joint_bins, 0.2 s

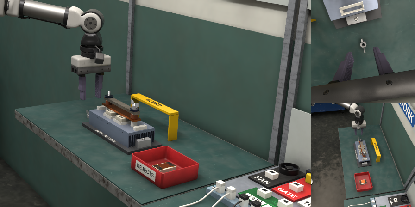R joints -63 100 98 96 81 82 54, 755 142 853, -1 0 -100, -100 -8 1, 42. Torso joints 591. Camera 132 -1244 1310, 50 81 -30, 86 -51 5

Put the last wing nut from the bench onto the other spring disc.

128 125 131 128 131 125 128 97 128
